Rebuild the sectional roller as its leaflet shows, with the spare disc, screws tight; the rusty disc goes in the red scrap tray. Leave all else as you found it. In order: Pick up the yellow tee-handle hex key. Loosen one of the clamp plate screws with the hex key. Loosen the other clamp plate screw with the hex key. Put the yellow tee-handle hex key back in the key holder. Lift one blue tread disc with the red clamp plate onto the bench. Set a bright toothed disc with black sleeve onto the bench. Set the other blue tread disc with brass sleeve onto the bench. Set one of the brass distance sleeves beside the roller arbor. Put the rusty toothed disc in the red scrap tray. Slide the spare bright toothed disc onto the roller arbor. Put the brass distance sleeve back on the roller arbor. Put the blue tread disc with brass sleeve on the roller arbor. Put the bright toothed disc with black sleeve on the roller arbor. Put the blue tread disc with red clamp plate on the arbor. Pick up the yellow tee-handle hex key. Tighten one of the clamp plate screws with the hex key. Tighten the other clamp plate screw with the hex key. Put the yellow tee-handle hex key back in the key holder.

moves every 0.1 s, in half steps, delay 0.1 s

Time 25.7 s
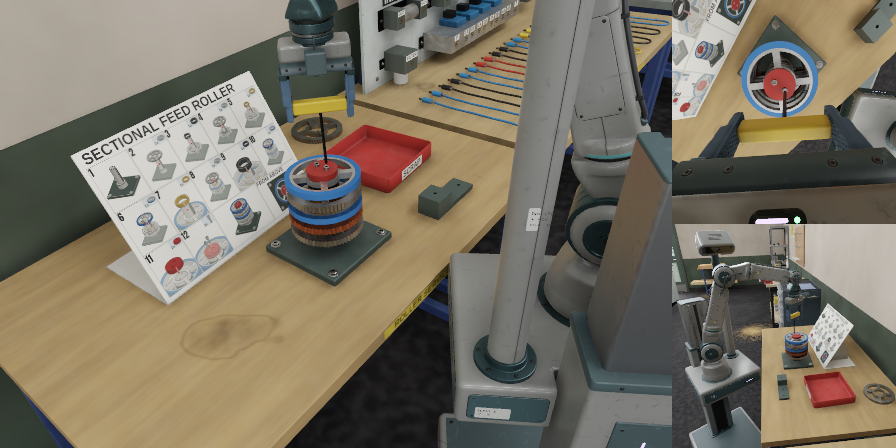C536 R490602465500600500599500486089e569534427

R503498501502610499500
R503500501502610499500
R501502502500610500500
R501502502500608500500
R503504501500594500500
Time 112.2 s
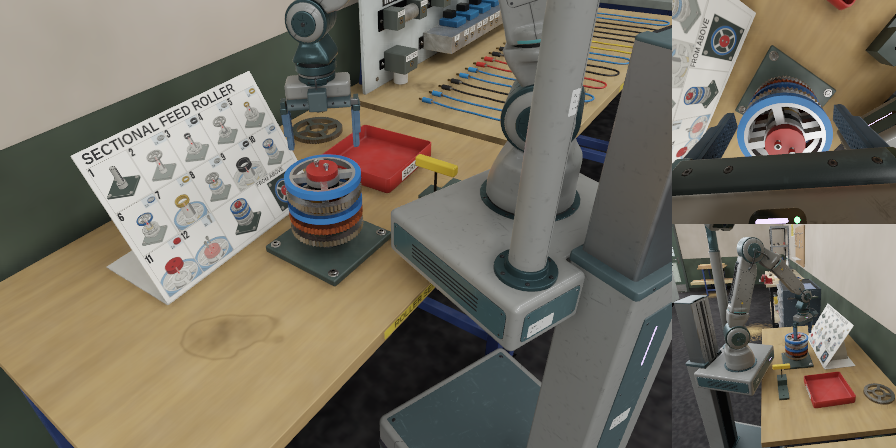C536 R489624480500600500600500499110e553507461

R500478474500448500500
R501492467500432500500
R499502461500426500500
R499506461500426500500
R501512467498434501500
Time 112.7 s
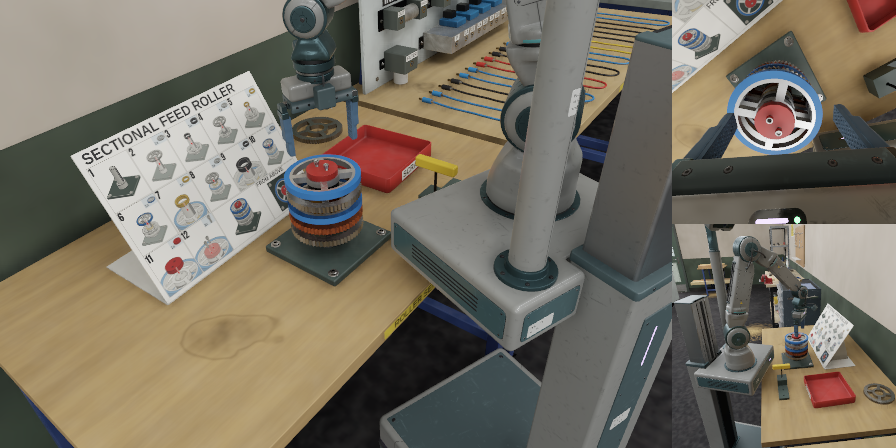C536 R489620471500600500585500553089e556506458

R500516474498448501500
R500512486500472500500
hold
hold
R500500500500500500500
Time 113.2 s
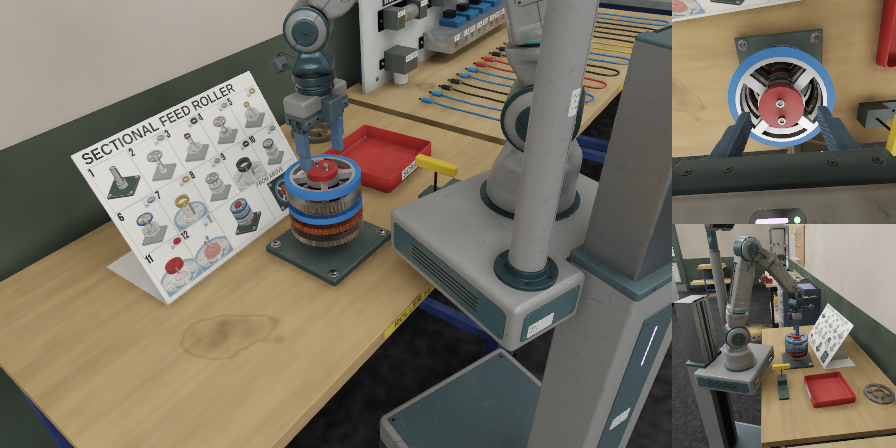C536 R489623467500600500564500577074e555506459

hold
R497506499
R494512499
R496522500
R496532500
R500536500
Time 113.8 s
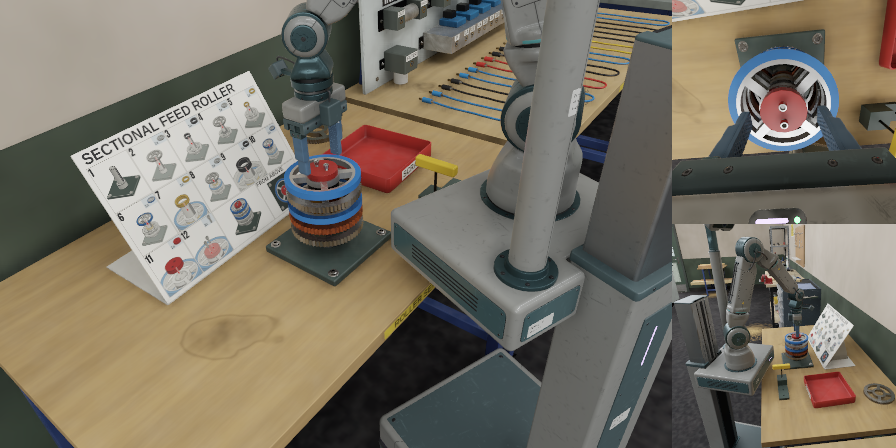C536 R488627467500600500564500577074e551508460

R500534500
R500522500
R501510502
hold
hold
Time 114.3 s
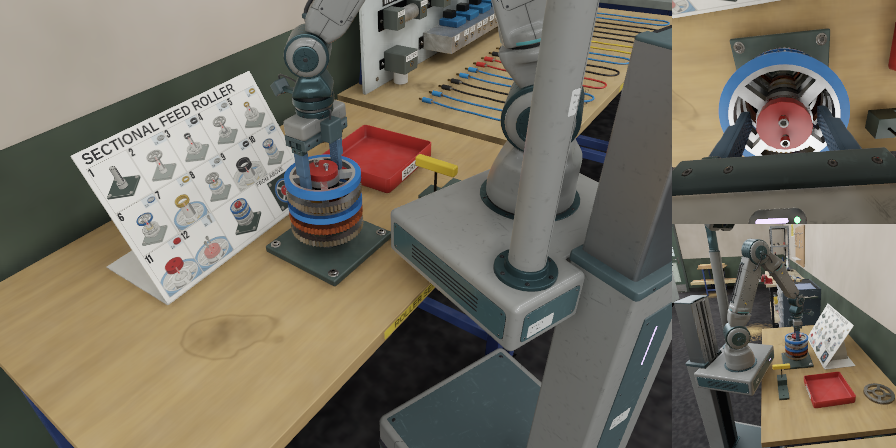C536 R488633467500600500564500577074e547509461

R500500500500500500460
R500500500500500500460
R500500500500500500460
R500500500500500500490
R500500500500500500490
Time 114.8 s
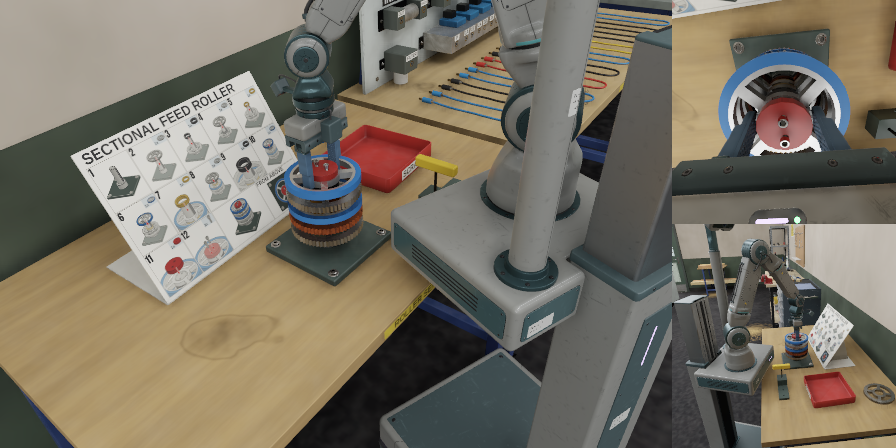C536 R488633467500600500564500577061e547509461

R500500500500500500490
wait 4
R500492500
R500482500
R497468499
R495456496
R484454486
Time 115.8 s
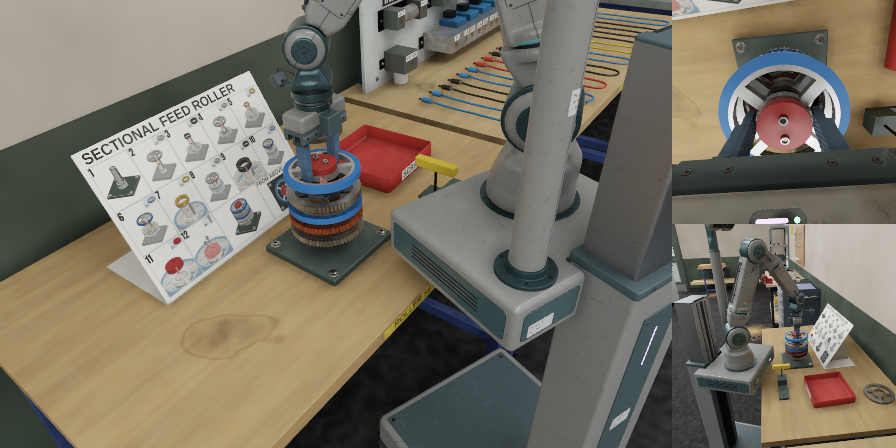C536 R487627466500600500564500577061e550508460

R469460472
R444472452
R428482437
R420490427
R420502427
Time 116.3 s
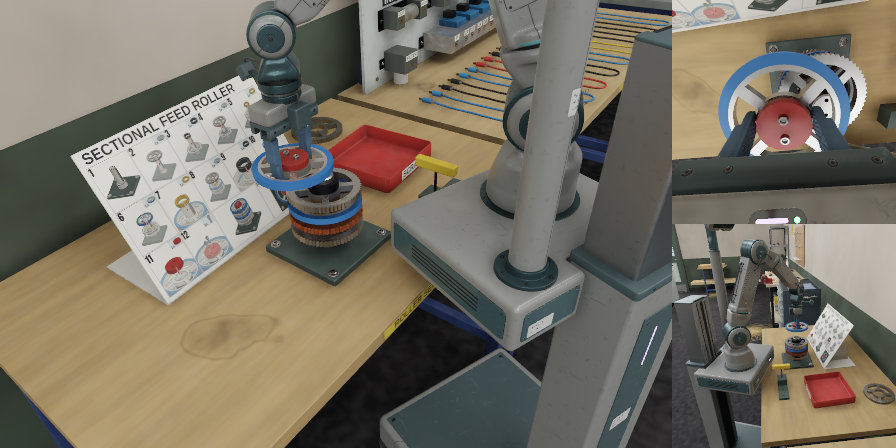C536 R472621453501600501564499577061e542510458

R428530437
R439562446498500501500
R454584460
R469598472
R481604481
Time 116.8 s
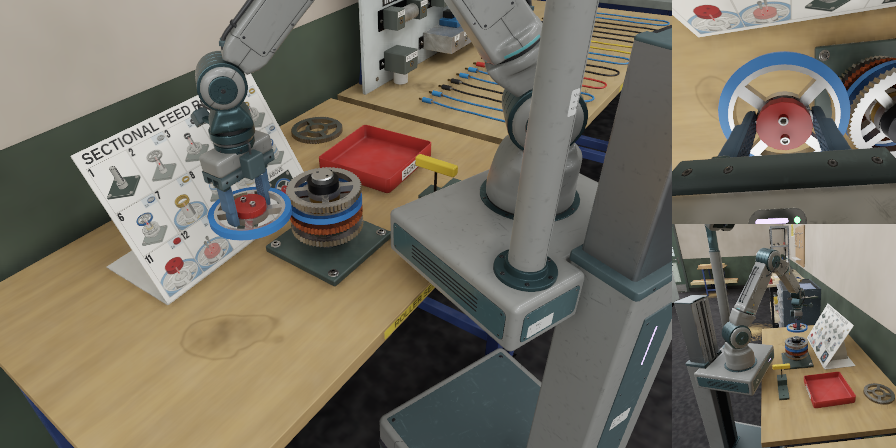C536 R456639440501600500564500577061e521523455

R488606489
R494606494
R499602498
R501580502
R501556502
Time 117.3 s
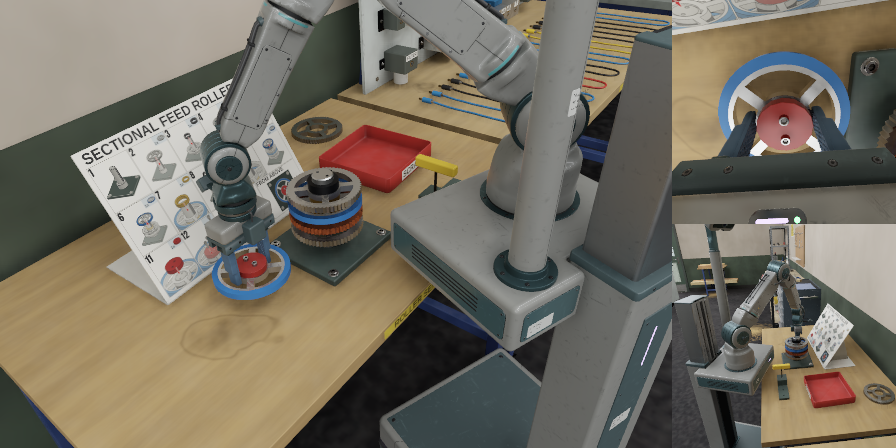C536 R454666438500600500564500577061e505537452

R502534503
R503522501
R503510501
hold
hold
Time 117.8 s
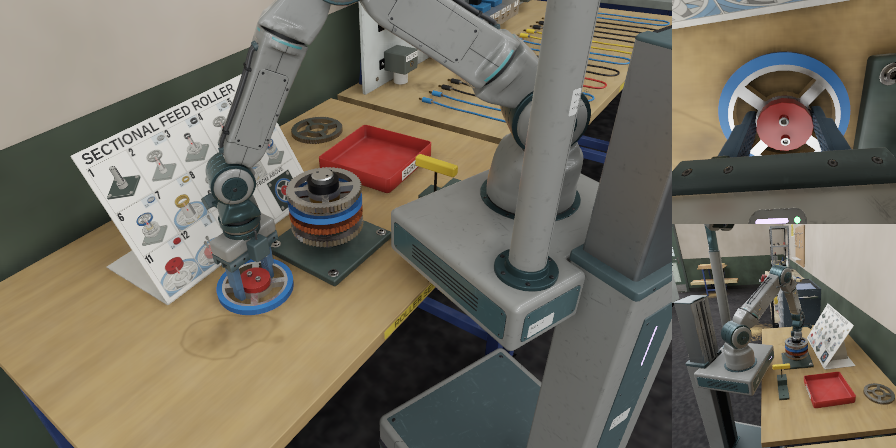C536 R454671438500600500564500577061e502541452

R500502500
R500502500500500500513
hold
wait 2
R500496500
R500474500
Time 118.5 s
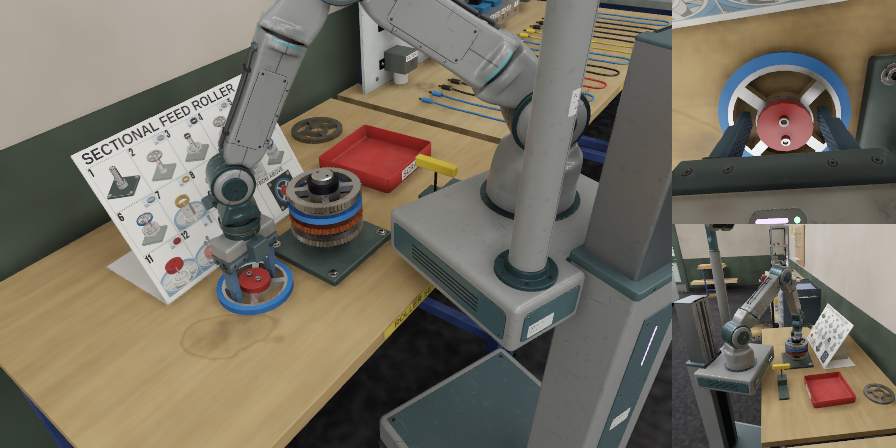C536 R454672438500600500564500577074e502541452

R500446500
R502418503
R505400504
R511394510
R519396516
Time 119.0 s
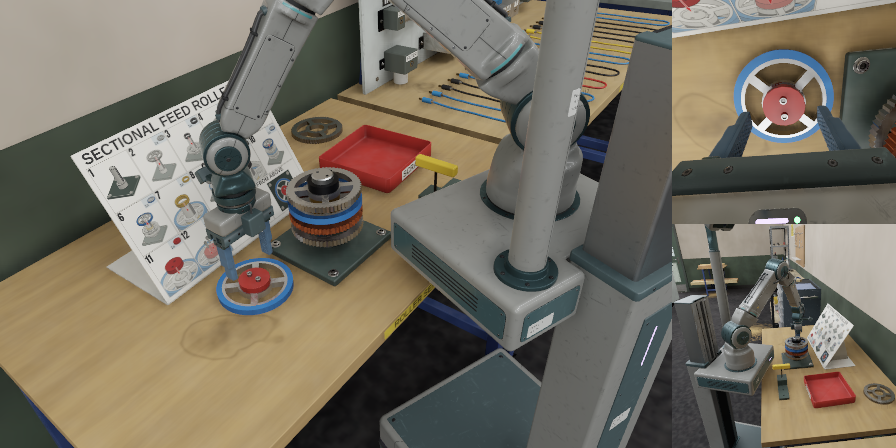C536 R454652439500600500564500577074e514528454

R530402526
R541410536
R556426548
R567442559
R574458567
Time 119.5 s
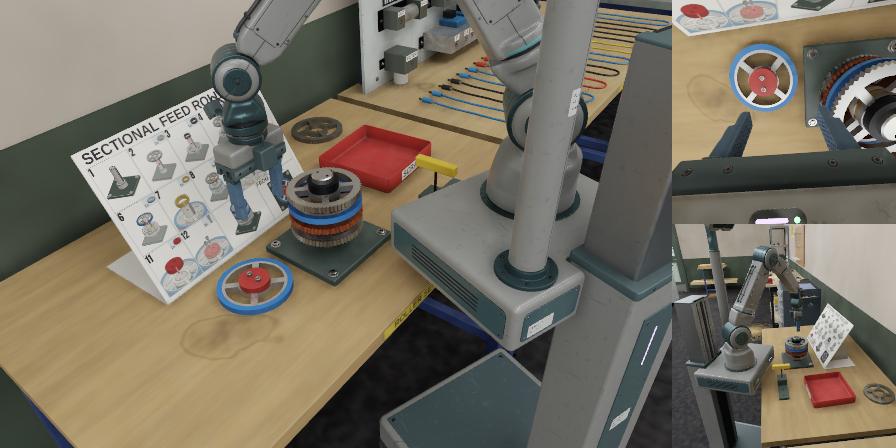C536 R466628448500600500564500577074e536513458

R577472567
R576490566
R571508562
R549540545
R526566524
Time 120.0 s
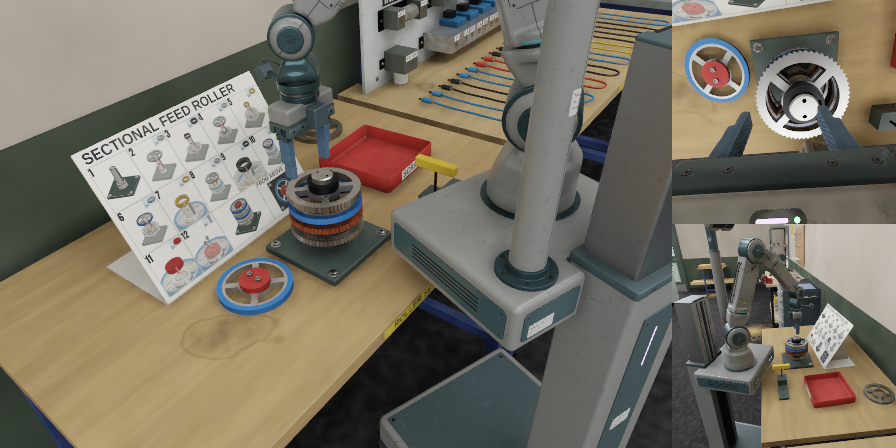C536 R486625465500600500564500577074e550508460

R507572507
R501558502500500500500
R503534501
R502514499
hold
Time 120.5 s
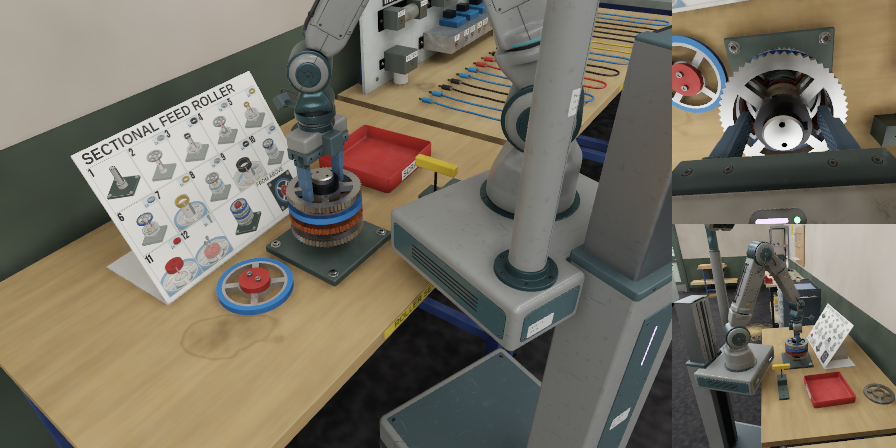C536 R488640467500600500564500577074e541511463

hold
R498498501500500500460
R498498501500500500460
R500500500500500500460
R500500500500500500490
